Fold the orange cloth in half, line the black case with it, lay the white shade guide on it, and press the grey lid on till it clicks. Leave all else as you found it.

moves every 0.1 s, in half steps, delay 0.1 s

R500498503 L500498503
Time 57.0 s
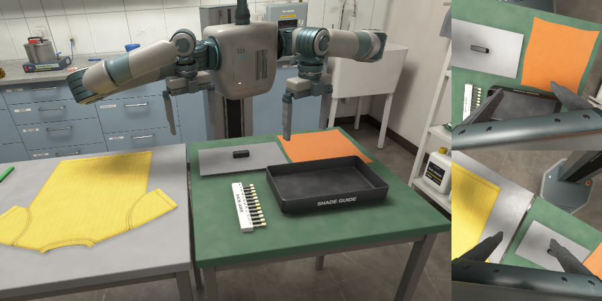C529 R469601472500600500589500546128e390561477 L557602454500600500589500546128e618549510

B501499495
B504495481
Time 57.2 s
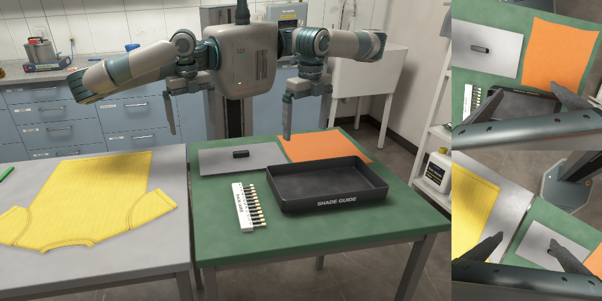C529 R468601472500600500589500545128e389561477 L556602453500600500589500545128e618549509

B507489464
B510485449
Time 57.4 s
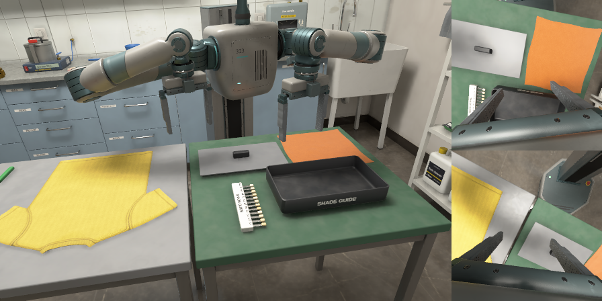C529 R461600472500600500591500541128e382561482 L548602449500600500591500541128e612549502

B511482441
B512482438
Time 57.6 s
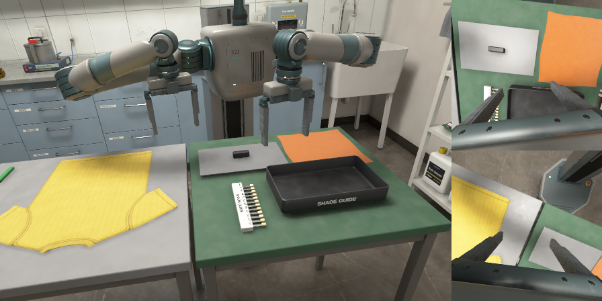C529 R447601473500600500595500532128e369561490 L531602442500600500595500532128e601549489

B511483442
B509486451
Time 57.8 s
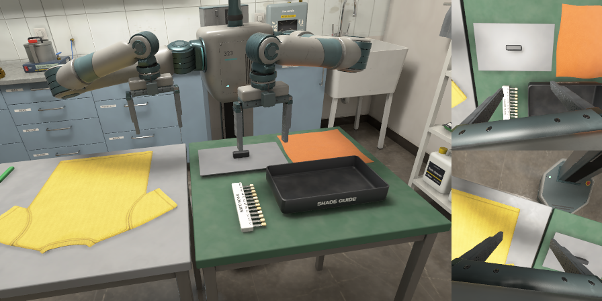C529 R434601475500600500597500523128e358561499 L515602437500600500597500523128e589549477

B506491466
B503496484
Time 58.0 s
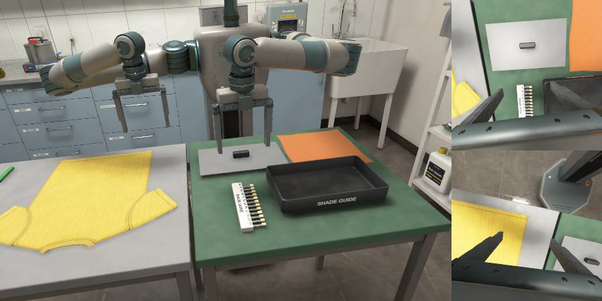C529 R426601477500600500598499518128e352561505 L504602435501600500598499518128e581549471

hold
hold
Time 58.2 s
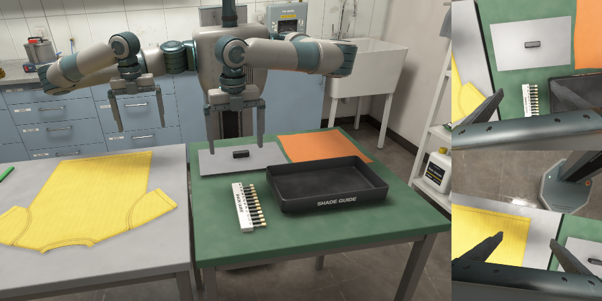C529 R426601478500600500598500517128e351561506 L504602434500600500598500517128e580549470

hold
hold
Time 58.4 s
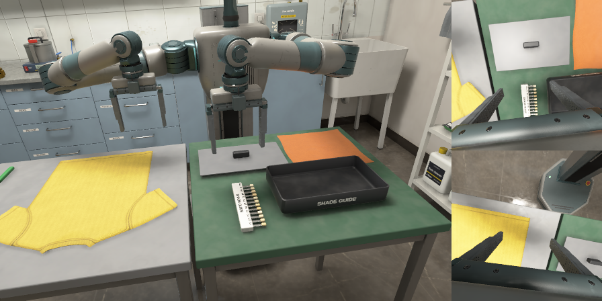C529 R426601478500600500598500518128e351561506 L504602435500600500598500517128e580549470

R521500501500508500460 L511500508500484500460
R547502503500516500460 L529500516500466500460
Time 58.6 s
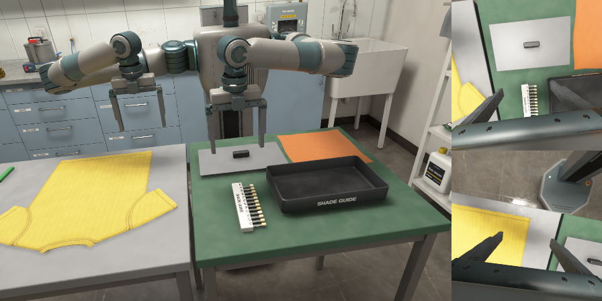C529 R427601478500600500599500515113e352561505 L505602435500600500598500522104e580549470

R572504503500522500460 L551502524500442500460e553476512
R586504503500526500460e558504411 L564504531500424500460e565472516
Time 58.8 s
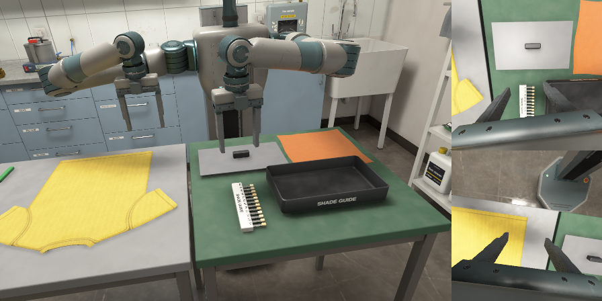C529 R431601477500600500599500510088e355562499 L508602436500600500594500533079e584549471

R593506504500530500460e562488410 L571504538500410500461
R598506505500532500481e568470410 L576506542500402500500
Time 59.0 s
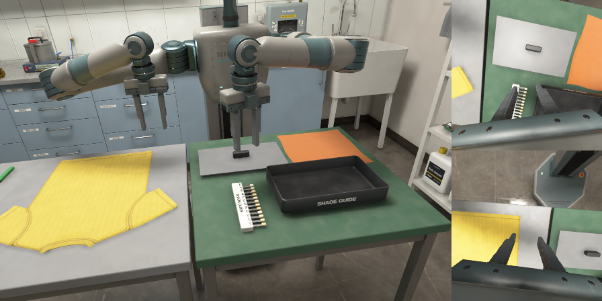C529 R439602477500600500600500502048e361562491 L513603439500600500583500556040e591546473

R599506504500534500500e576474409 L579506542500400500500
R602506504500534500500e584484406 L579506542500398500500
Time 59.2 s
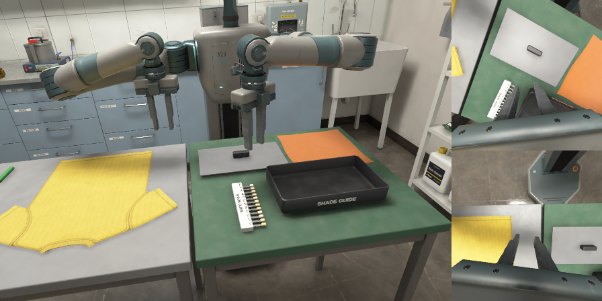C529 R447603478500600500600500492040e367559483 L520603442500600500563500577040e598546475

R602506504499534499500e592486413 L579506542501398501500
R602506504499534499500e593476420 L580506544501398501500
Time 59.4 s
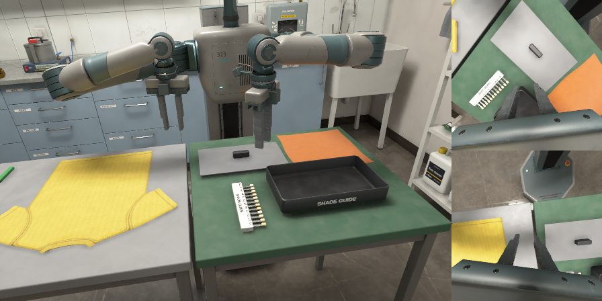C529 R456604478500600500598500482040e375558475 L526604446500600500538500593040e605545477

R602506504499534499500e596474426 L580506544501400501500
R602506504500534500500e598476430 L580506544501400499500
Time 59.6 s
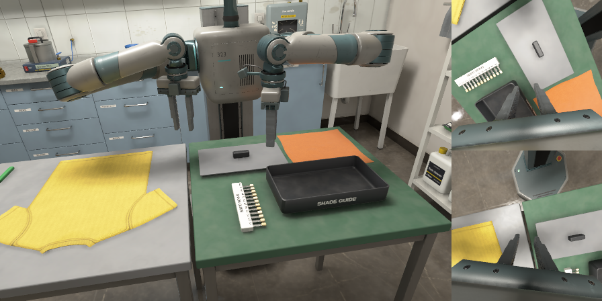C529 R464604478500600500596500472040e383555469 L533605449500600500509500600040e612545481

R602508504500534500500 L579506542501400499500
R602508504500534500500 L579508542501398499500
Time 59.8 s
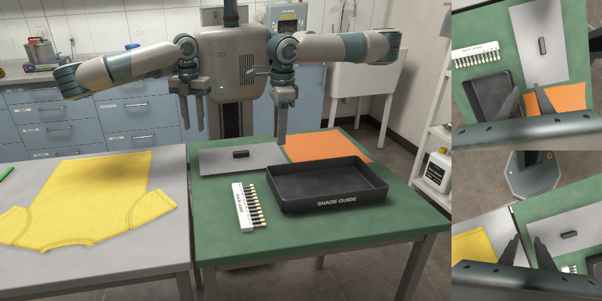C529 R475605478499600500592501461040e392553463 L541606454500600500473500596040e618545484

R600506502500534497500 L579506542500398500500e573494548
R602506504500534497500 L579506542500398500500e575492552
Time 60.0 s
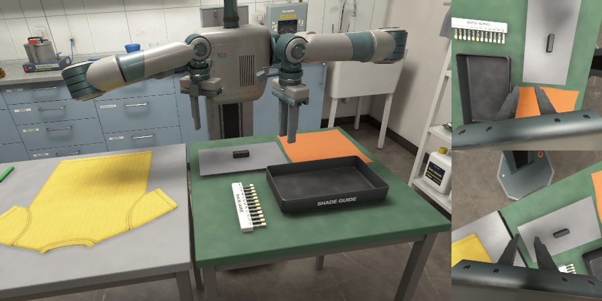C529 R482606478499600500589501454040e401553458 L546606456500600500452500588040e625545488

R601506505499534499500 L579506542500400500500
R601508505500534500500 L577506541500400500500
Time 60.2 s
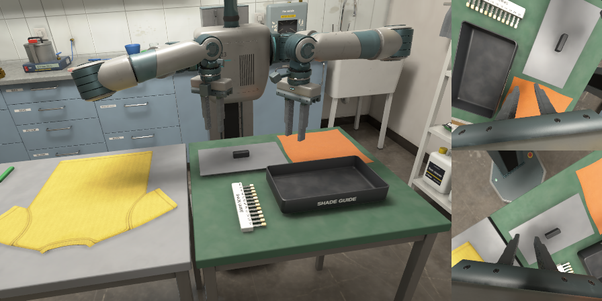C529 R492607478499600500582501443040e411552454 L555607460500600500424500565040e631544493

R600508502499534499500 L577506541500400500500
R600508502499534499500 L577506541501398499500
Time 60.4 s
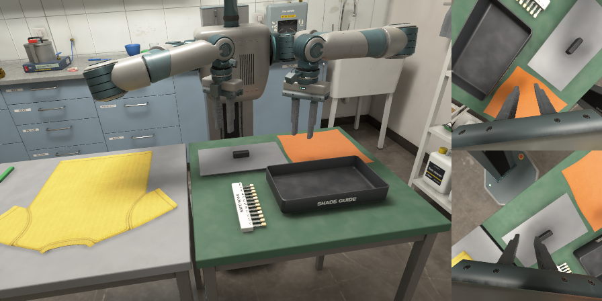C529 R501607478499600500576501435040e420552451 L561608464500600500408500540040e637544498

R599506504499534499500 L577506544501398499500
R599506504499534499500 L577506544501400499500e561500567
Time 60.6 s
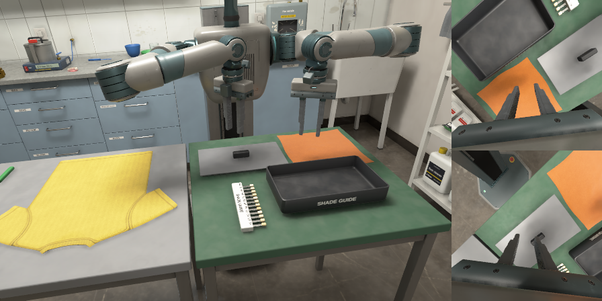C529 R507608478499600500571501429040e429552449 L566608466500600500402500518040e643544503

R599508504499534499500 L576506542500400500500e559498571
R599508504500534497500 L577506541500400500500
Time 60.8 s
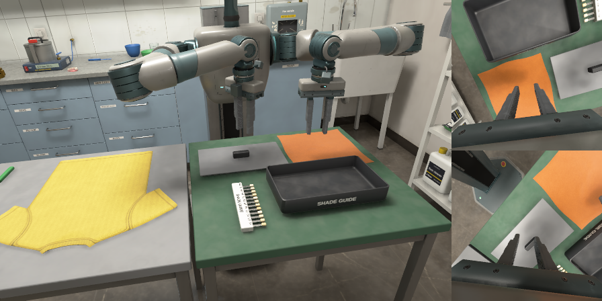C529 R516609478499600500563501423040e438551448 L573609470500600500401500489040e648544510

R598508502500534497500 L577506541500398500500
R598508502499534499500 L576508542500398500500
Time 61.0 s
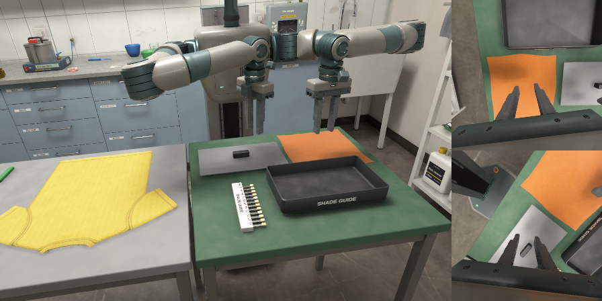C529 R526610479500600500553500415040e446551448 L581610474500600500411499454040e653544516

R598506502499534499500 L574508541501400499500
R598506502499534499500 L574508541501400499500
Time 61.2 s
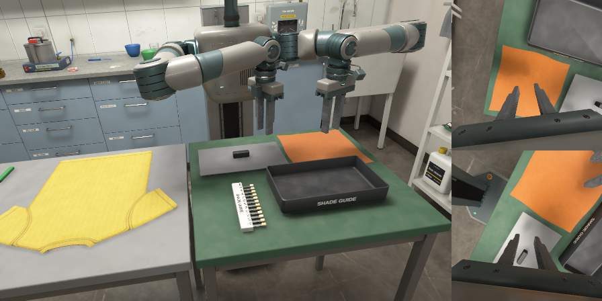C529 R533610479499600500546500411040e455551448 L586611476499600500424499435040e657545523

R596510501499534499500 L573510540501400499500
R592518502499532499500 L571518538500400500500
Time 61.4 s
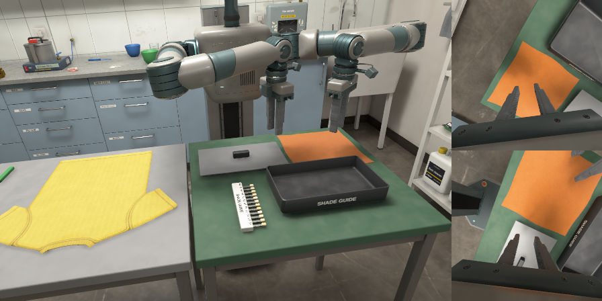C529 R541611479499600500537500407040e463551449 L593611480500600500446500416040e661547530

R584526503499532499500 L563530536500402500500
R572532503500530497500 L554538530500406500500
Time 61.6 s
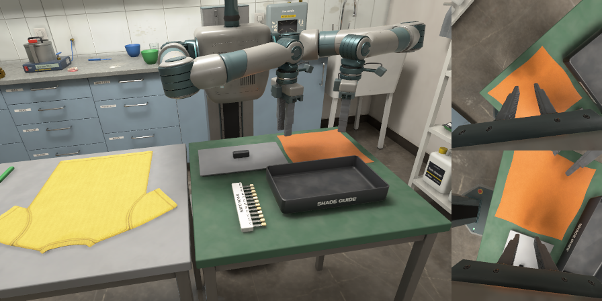C529 R549613479499600500528500404040e470552450 L599614483499600500472500404040e664549537

R552538500500526497500 L537540522501420499500
R534542502500522497500 L523536514501440499500
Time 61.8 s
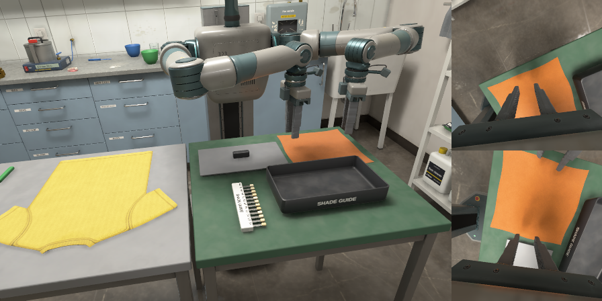C529 R554616479499600500520500402040e474554451 L603617485499600500498500400040e666551541

R517532502499514499500 L509522508501464499500
hold
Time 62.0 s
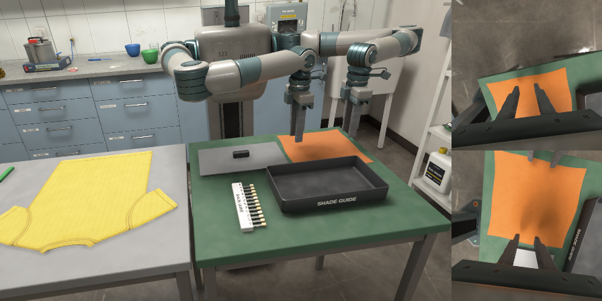C529 R556620479500600500515500401040e476556452 L604620485500600500511500401040e667552543

hold
hold
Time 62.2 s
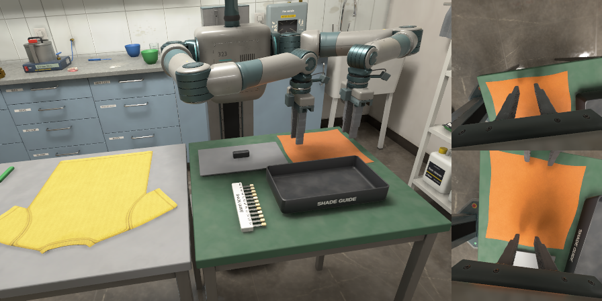C529 R557621479500600500514500401040e476556452 L604620486500600500514500401040e667552543

hold
hold
hold
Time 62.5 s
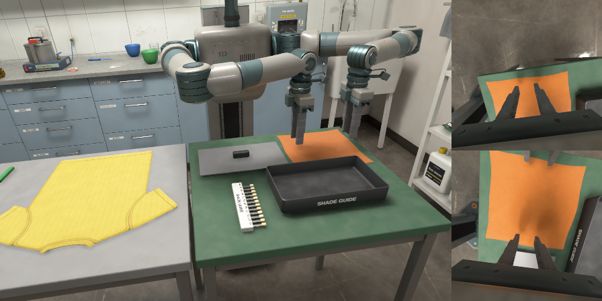C529 R557621479500600500514500401040e476557452 L604620486500600500514500401040e667552543

hold
R496496501 L496496501
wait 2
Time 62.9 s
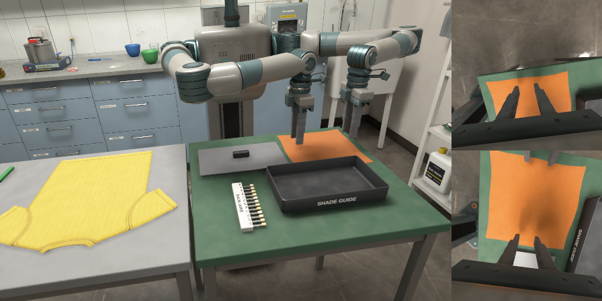C529 R556620479500600500514500401040e476556452 L604620486500600500514500401040e667552543

L497498503
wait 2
R494524503500502500500 L494524500
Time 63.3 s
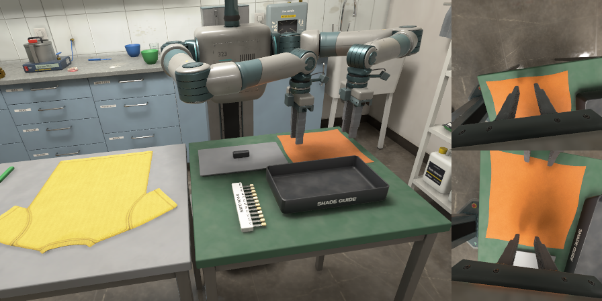C529 R556620479500600500514500401040e476556452 L604620486500600500513500401040e667552543

R492548503 L491548497
R490564502 L491562497499500499500
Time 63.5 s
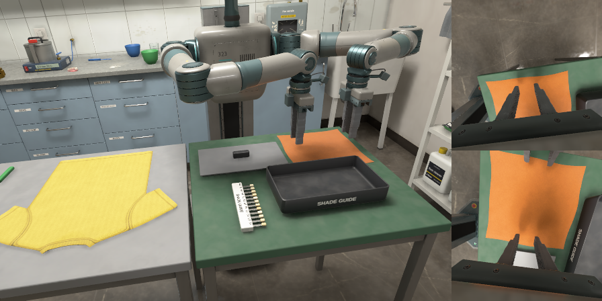C529 R556622479500600500514500401040e476558452 L604622486500600500514500401040e666554542

R494558500501502499500 L494558497e500518494
R496538501e497522500 L496538501
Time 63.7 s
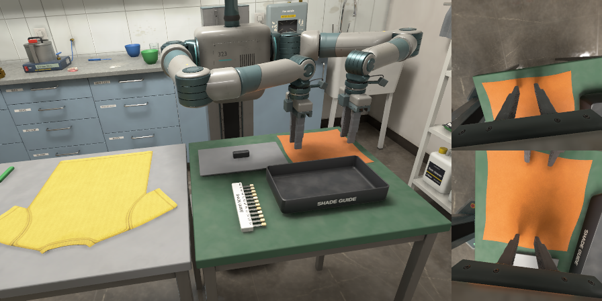C529 R556628479500600500513500401040e475562452 L603628485500600500513500401040e666556541

R497518503
hold
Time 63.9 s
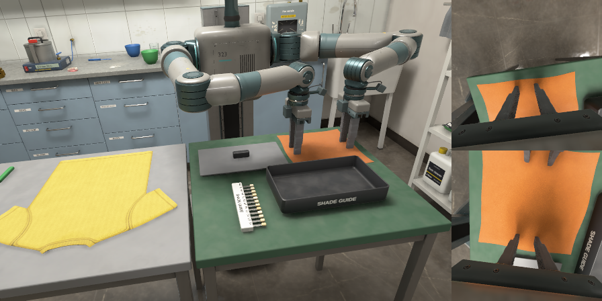C529 R555630479500600500513500401040e475562452 L603630485501600500514499401040e666555541

hold
hold
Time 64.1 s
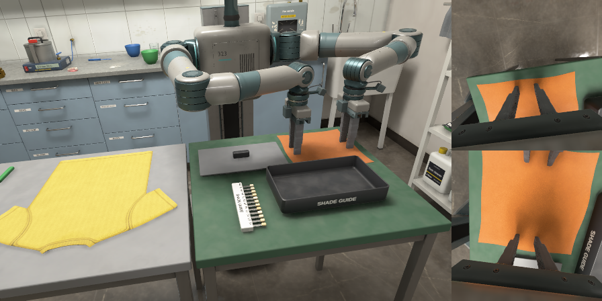C529 R555630479500600500513500401040e475562452 L603630485501600500513500401040e666555541

R499508501500500500497 L497508503499500501497
hold
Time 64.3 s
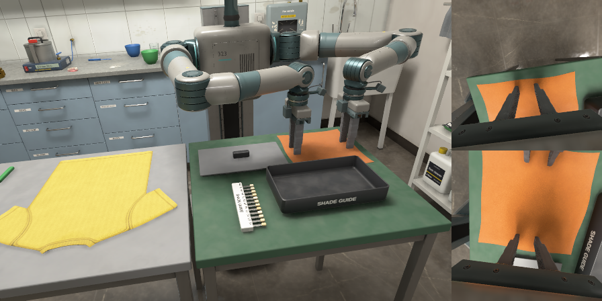C529 R555630479500600500513500401038e475562452 L603630485501600500513500401038e666555541

R499508501500500500497 L497508500499500501497
hold
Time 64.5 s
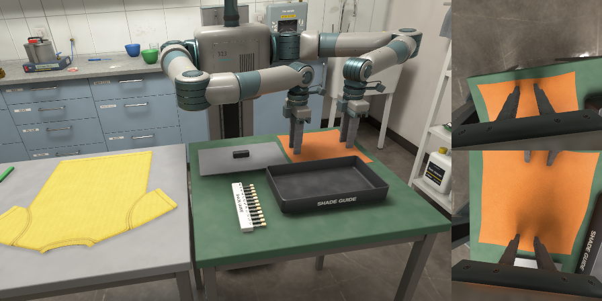C529 R555630479500600500513500401036e475562452 L603630486500600500513500401036e666555541

R497508500500500500497 L499508499500500500497
hold
